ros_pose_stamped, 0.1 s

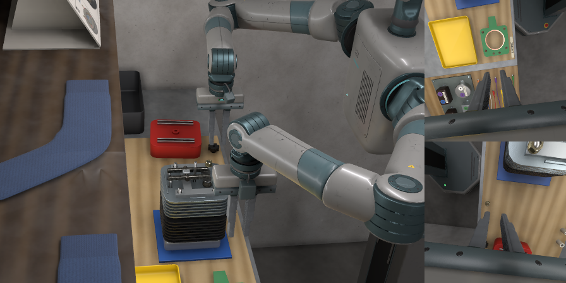R 448 -189 205, -2 1 -100, 100 -4 -2, 24. L 496 337 340, 0 0 -100, -100 0 0, 22. Base. Camera 796 1455 1394, -16 -80 -58, -99 15 6
right_pose: {position: {x: 0.4478, y: -0.1892, z: 0.2049}, orientation: {x: -0.721, y: -0.693, z: 0.005, w: 0.009}}
right_gripper: {position: 0.0241}
left_pose: {position: {x: 0.4961, y: 0.3366, z: 0.3400}, orientation: {x: -0.706, y: 0.709, z: 0.000, w: 0.002}}
left_gripper: {position: 0.0218}
base: {forward: 0.0000, left: 0.0000, turn_left: 0.000}

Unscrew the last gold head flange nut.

right_pose: {position: {x: 0.4585, y: -0.1582, z: 0.2425}, orientation: {x: -0.903, y: -0.431, z: 0.003, w: 0.009}}
left_pose: {position: {x: 0.4960, y: 0.3364, z: 0.3400}, orientation: {x: -0.706, y: 0.709, z: 0.000, w: 0.002}}
